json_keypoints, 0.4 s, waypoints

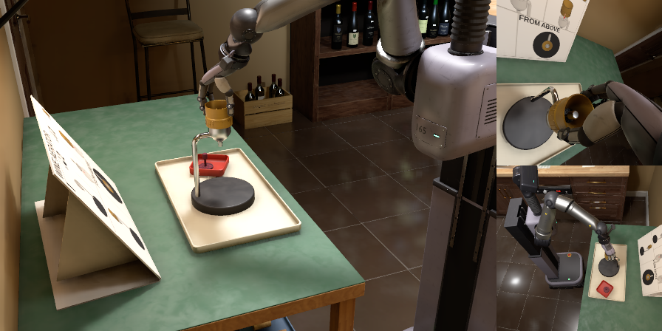R 481 -274 229, -6 12 -99, 45 -88 -14, 51, tips 12 9 105, 17 73 105, 2 73 105, -11 66 102. Base. Camera 978 755 666, -43 -78 -45, -87 49 -3
{"arm": {"points": [488.7, -288.5, 347.7, 465.3, -242.3, 233.8, 497.3, -304.9, 223.9], "thumb": [12.4, 9.3, 104.6], "index": [17.3, 73.1, 105.4], "middle": [2.3, 72.7, 105.1], "ring": [-11.1, 65.7, 102.5]}, "base": [0.0, 0.0, 0.000]}

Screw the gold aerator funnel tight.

{"arm": {"points": [494.8, -285.6, 347.8, 456.0, -245.5, 234.7, 509.0, -301.0, 223.4], "thumb": [12.4, 5.5, 104.5], "index": [17.4, 77.5, 105.4], "middle": [2.3, 77.0, 105.2], "ring": [-11.3, 69.8, 102.5]}, "base": [-0.1, 0.1, 0.000]}
